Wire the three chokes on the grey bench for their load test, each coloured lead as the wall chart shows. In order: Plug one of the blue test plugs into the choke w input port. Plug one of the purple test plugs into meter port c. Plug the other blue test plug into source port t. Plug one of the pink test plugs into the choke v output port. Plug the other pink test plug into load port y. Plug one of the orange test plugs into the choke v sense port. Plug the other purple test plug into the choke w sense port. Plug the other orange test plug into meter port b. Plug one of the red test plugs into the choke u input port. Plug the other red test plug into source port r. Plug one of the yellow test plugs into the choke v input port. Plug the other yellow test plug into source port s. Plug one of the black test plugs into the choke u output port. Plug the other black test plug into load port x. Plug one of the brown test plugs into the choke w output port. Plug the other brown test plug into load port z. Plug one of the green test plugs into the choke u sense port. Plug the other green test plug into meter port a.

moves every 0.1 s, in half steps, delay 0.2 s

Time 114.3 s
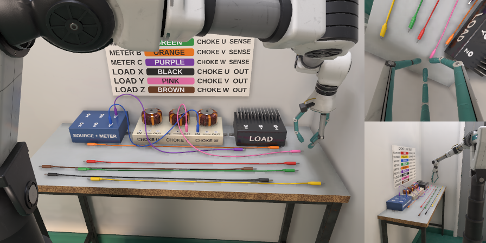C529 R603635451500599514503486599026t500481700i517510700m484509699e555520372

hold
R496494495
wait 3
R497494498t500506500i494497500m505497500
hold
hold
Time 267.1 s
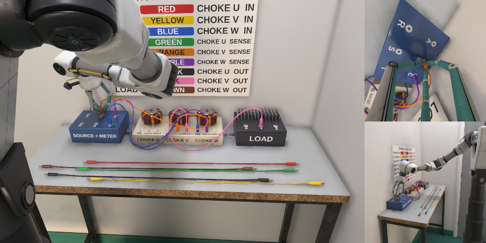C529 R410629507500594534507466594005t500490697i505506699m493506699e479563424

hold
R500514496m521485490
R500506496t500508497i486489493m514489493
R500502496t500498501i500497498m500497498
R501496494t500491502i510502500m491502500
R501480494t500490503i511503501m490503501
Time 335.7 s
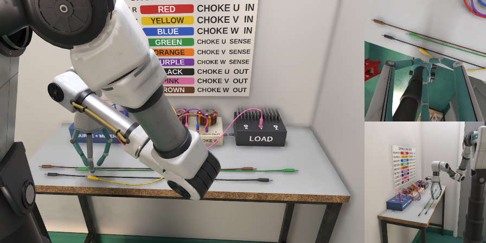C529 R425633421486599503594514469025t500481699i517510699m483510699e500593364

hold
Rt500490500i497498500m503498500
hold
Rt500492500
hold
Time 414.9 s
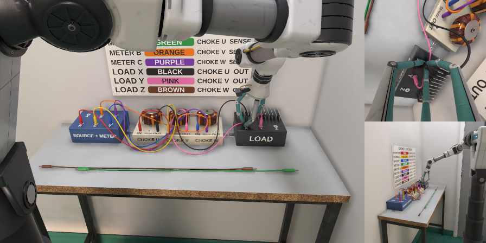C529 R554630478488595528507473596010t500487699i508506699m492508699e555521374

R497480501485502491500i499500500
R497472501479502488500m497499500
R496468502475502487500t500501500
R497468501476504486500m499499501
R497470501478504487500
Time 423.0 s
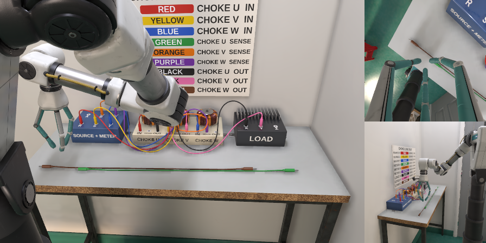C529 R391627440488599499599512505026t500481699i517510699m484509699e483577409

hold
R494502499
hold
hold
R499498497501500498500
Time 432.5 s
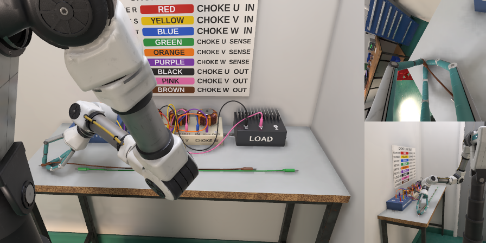C529 R377647443424565503565576498008t500487700i508505700m492505700e489596369

hold
hold
R498486499i496497498m504497498
R501470498t500510496i490494496m510494496
R512452503501496498500t500514495i485491494m515491494
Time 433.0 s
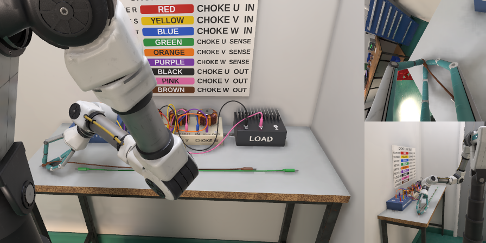C529 R377646443424565503565576498008t500488700i508505699m492505699e489596369

R529442506501490494500
R553436513501482487500t500512496i485490493m515490493
R573432518502476480500
R590430521503470476500
R599430522503468476500
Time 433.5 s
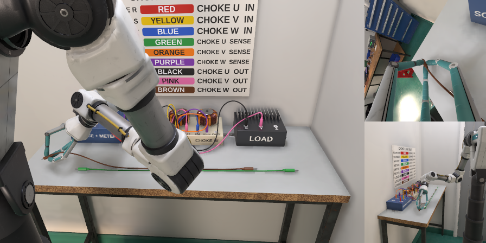C529 R382637444426567499567574501006t500489699i507505699m493505699e493594373

R606436521504466474500
R609442523506466474500
R612454523508466475500
R614464524510466476500
R617472523510466476500
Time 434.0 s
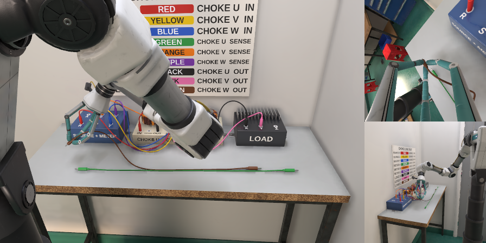C529 R405624448441580486577560521006t500489699i507505699m493505699e506582389

R618476524511466474500
R619480522513466475500
R619482522513466475500
R619482519513466478500
R619480519515466479500
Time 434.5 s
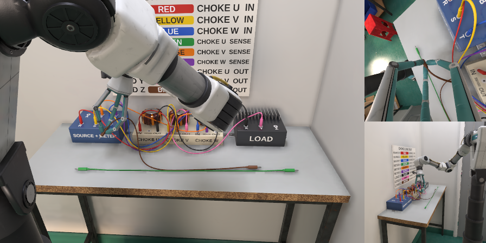C529 R435619454464591481578541548006t500489699i507505699m493505699e519567397

R619482519517466480500
R620482521519466479500
R621482519521466480500
R621482519520466482500
R620482518520466482500i484492493
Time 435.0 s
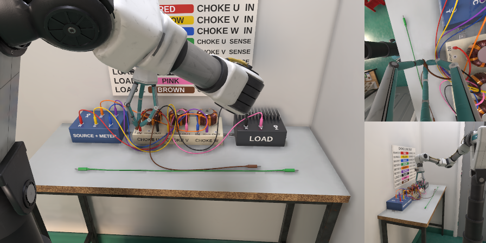C529 R460616459481597485569524568006t500489699i507505699m493505699e528559396

R620482518522468483500
R620482518523468486500
R624482515524468487500
R624482515525466489500
R623482517525466489500
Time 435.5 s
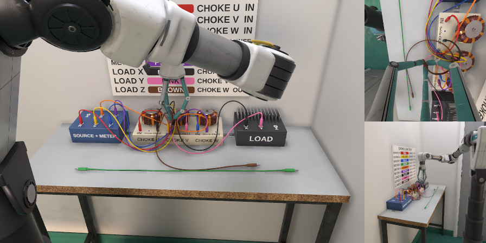C529 R489613464496600498551504586006t500489699i507505699m493505699e541547388

R619486519527466490500
R613492521527466490500
R594512526526468492500
R572532531525468494500
R542556534522474494500
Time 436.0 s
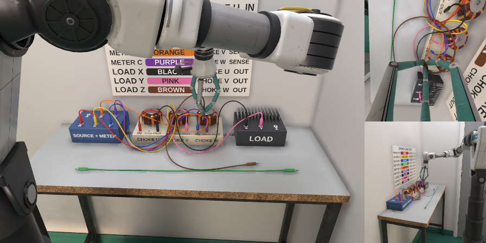C529 R519611470502598519524481595006t500489699i507505699m493505699e554524372

R523566532518480497500
R507564520513486498500
R501550510
R497528501
R497512498i486491494m514491494
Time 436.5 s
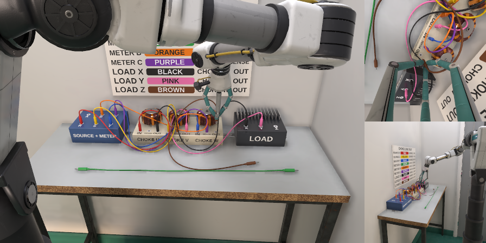C529 R527623478500595532507468595006t500489699i507505699m493505699e554528371

hold
hold
hold
hold
hold
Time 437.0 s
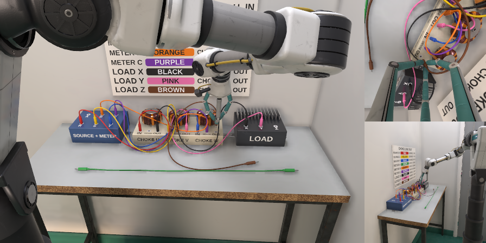C529 R527626478500595533507468594006t500489699i507505699m493505699e554529371

R498502496
R498510496t500516494i482489492m518489492
R498514496498500499500i481488491m519488491e497508505
R495514497
R496512500t500516494
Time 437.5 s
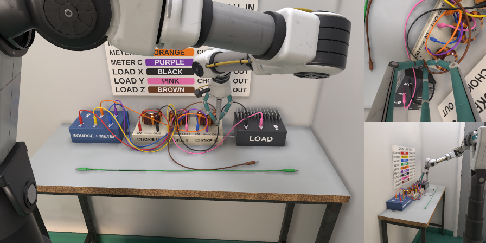C529 R527627478500595533507468594006t500489699i507505699m493505699e554530371

R498508499
R501508498
R501506498
R498508499
R498508499
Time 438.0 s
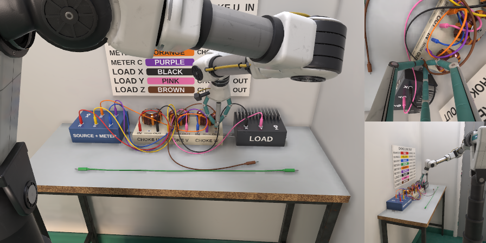C529 R527630478500595532507468595006t500489699i507505699m493505699e553532372

R497506498
hold
hold
hold
R498508496t500517493i479487490m520487490
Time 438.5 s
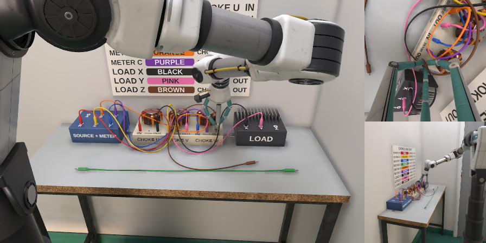C529 R527631478500595532507468595006t500490699i507505699m493506699e552533372

R498512496
R497516493t500517494
R497518493m520486490
R497518493
R497522493
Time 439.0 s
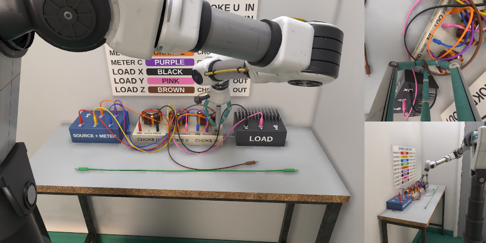C529 R526633478500595532507468594006t500491698i507506699m494506699e552534372

R497526493
R499528495497500501500
R499526495
hold
hold
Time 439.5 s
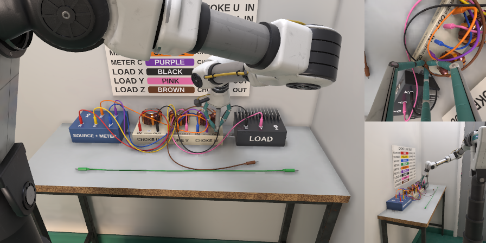C529 R526635478500595532507468594006t500491698i506507698m494508698e552535372

hold
R498512496t500514495i481486491m519485491
R498506496t500507498i489491495m510490495
R498502496t500496500i502498499m497497499
R498496496t500490502i509502501m490501501
R496482495t500489502i511503501m489502501
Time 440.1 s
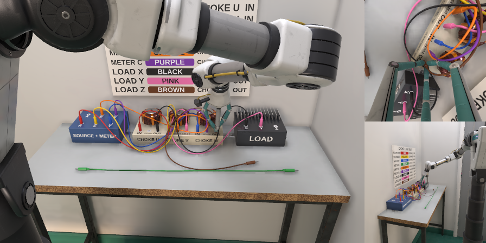C529 R526635478500595532507468594007t500491698i507507699m494508699e552535372

R496462495500498500500i510503501m491503501
R497442493498492499500t500498500i508502501m497502500
R497436489496484500500t500501500i505501501
R498436485494474499500i500499500m501500500
R498442480491466499500i497499500
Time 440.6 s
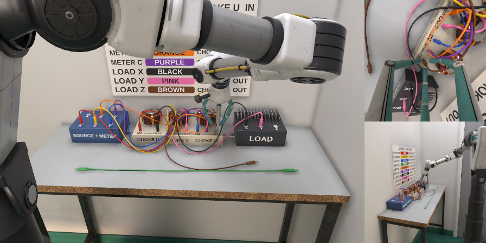C529 R526630477499595531505469595028t500480700i518510699m482510699e553531371

R498446476491462499500
R498448476489458498500
R498450476489456498500
R498452476489456496500
R504460474489458496500
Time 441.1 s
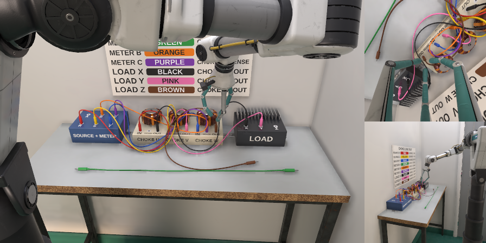C529 R526618473493597525482474595026t500481700i517509700m483510699e556520371

R508470470489458496500
R516486465491458495500
R523496462491458495500
R526506460491456492500
R528510461491456492500
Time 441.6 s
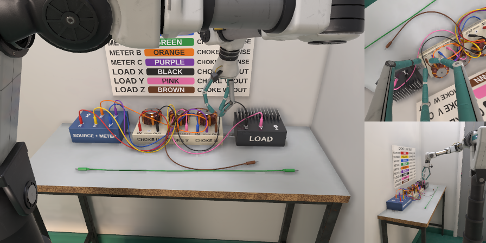C529 R527611467490598514451482585026t500481700i517509700m483510699e557514370

R526512460491456492500
R527512458493458491500
R527512458493458491500
R527512458494458490500
R527512458494458490500
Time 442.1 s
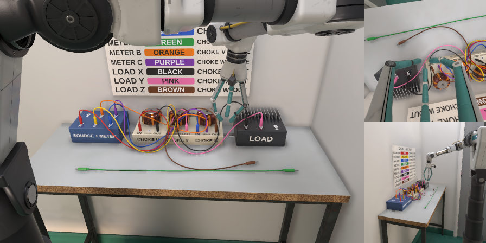C529 R534614458492600505425491565026t500481700i517509700m483510699e557510369

R527512458494458490500
R526514460496456491500
R524518463497456489500
R520524470497456489500
R514532476497458489500
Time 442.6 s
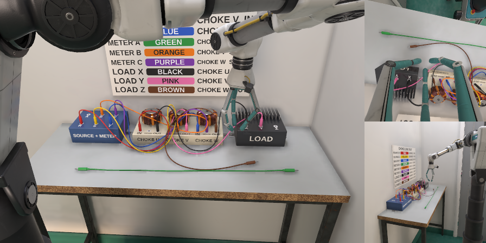C529 R541617448499600499406499535026t500481700i517509700m483510699e558503367

R511538486499458490500
R510544492500458488500
R509548493500458488500
R506548494502460489500
R506542494502464489500
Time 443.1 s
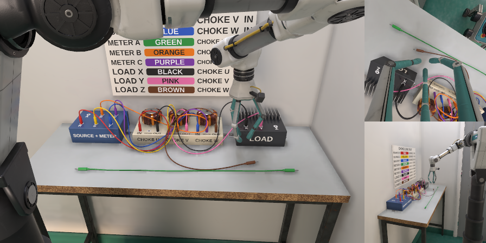C529 R545626445508600499400508503026t500481700i517509700m483510699e558507367

R503532495502470492500
R502518497
R500508496501490498500
hold
hold
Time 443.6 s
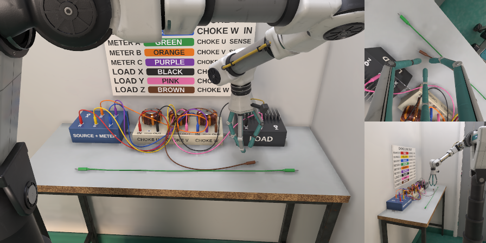C529 R547634444513599502403513481026t500481700i517509700m483510699e557512367

hold
Rt500490500i497498500m503498500
hold
hold
hold
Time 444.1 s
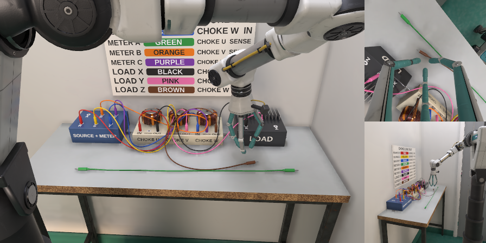C529 R547634444513599502403513479027t500475700i515508700m485509699e557511367

Rm501500500
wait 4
R510518494500500504500
R524542491499500509500
R530560488497500512500
R527560490498500511500
R516548493
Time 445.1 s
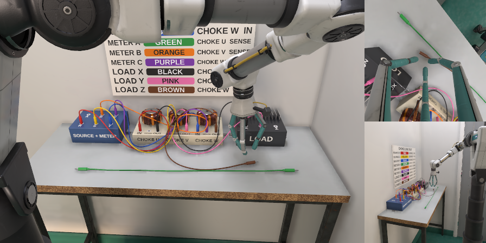C529 R549639443510599502403510479027t500471700i514508700m487508699e557514367

R506532494
R500520496
R498510496500500500500
R498504496
hold
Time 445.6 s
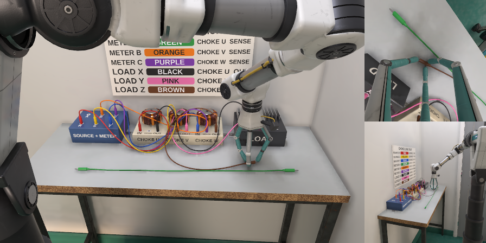C529 R552647442506600501402506479027t500471700i514508700m487508699e557520367

hold
Ri496498500m504498500
hold
Rm503498500
hold
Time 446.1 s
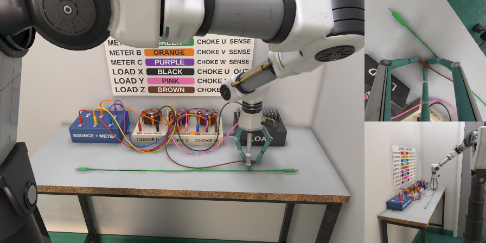C529 R552648442506600501402506479023t500471699i511506700m490506699e556520367

Rm501499500
Rm502498500
Rt500501500m503498500
Rm503498500
Ri498499499
Ri496499499
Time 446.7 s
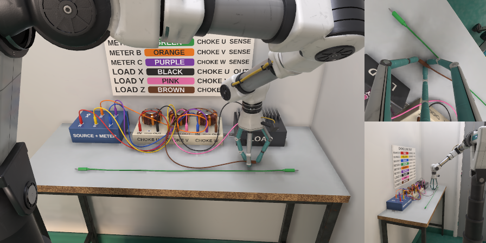C529 R552648442506600501402506479022t500471700i511506700m491505700e556520367

Ri496499498m502499498
Ri495499498
Rm501500497
Rt500502500i496499499m501501498
R495500497501500494500
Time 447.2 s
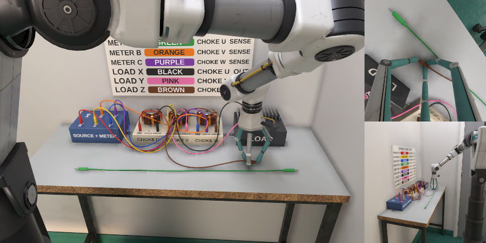C529 R552648442506600501402506479021t500471700i509505699m491505699e556520367

R491500495503500483500
R489498496505500475500
R489496496506500474500
R489496496507500472500t500498500i504500502m501500503
R490496497507500472500t500497500i506500502m504498503
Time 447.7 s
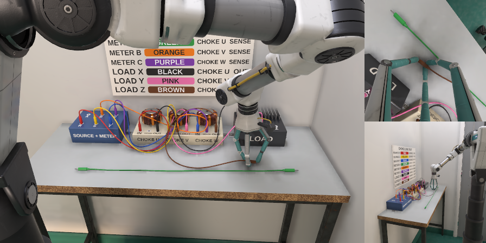C529 R552648442514599502403514479020t500472700i507505699m490506698e556521367

R489496496506500471500i507501502m506497502
R490498497506500471500t500500499i503501501m504498501
R490500497507500469500t500501500i498501500m500501500
R490500497508500470500i494501498m497502499
R490500497508500470500i490502497m496502498
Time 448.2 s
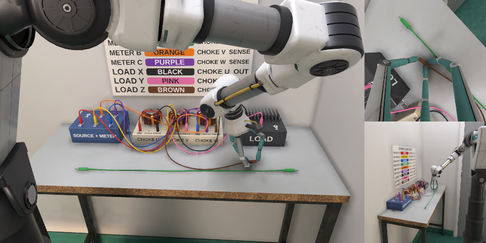C529 R552647442537593507409537480021t500470699i514505701m494504701e555529367

R490498497507500472500i490502496m495502497
R490498497506500471500i492500497m496502497
R490498497507500469500i499498500m498501499
R490500497507500469500i505498502m501500501
R492500498507500472500i507499503m503499502
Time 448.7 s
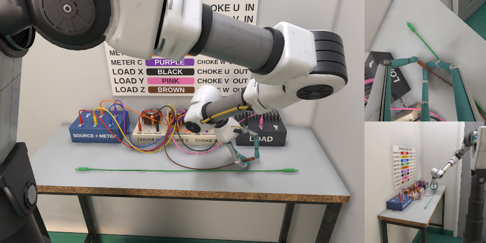C529 R551647442556582511420557483021t500471700i502507697m488507698e551541367

R495500497504500481500
hold
Rm501499500
hold
R498498499501500498500
